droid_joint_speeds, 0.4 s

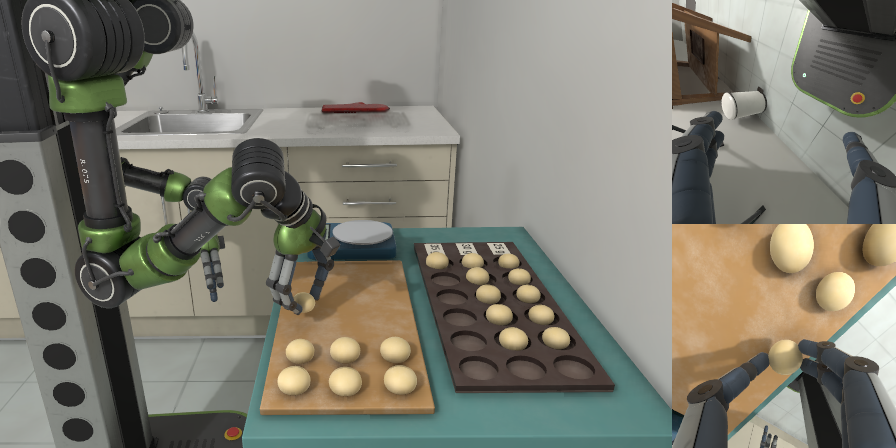R joints 24 -9 140 38 -107 133, 370 -282 914, 0 0 -100, -75 -66 0, 31, tips 0 -24 145, 12 24 146, -12 24 146. L joints -4 -52 126 0 -74 -71, 147 129 713, 16 -63 -76, -19 74 -65, 126, tips 0 75 145, 12 -74 147, -12 -74 147. Torso joints 577. Base. Camera 383 -1051 1351, 5 93 -38, 100 -6 -2

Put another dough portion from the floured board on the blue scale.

[-0.80, 0.17, -0.07, -0.32, 0.17, 0.47, 0.89, 0.000, 0.004, 0.000, 0.000, -0.005, 0.000, 0.000, -0.005, 0.000, 0.00, 0.00, 0.00, 0.00, 0.00, 0.00, 0.00, 0.000, 0.000, 0.000, 0.000, 0.000, 0.000, 0.000, 0.000, 0.000, 0.000, 0.000, 0.000, 0.000]
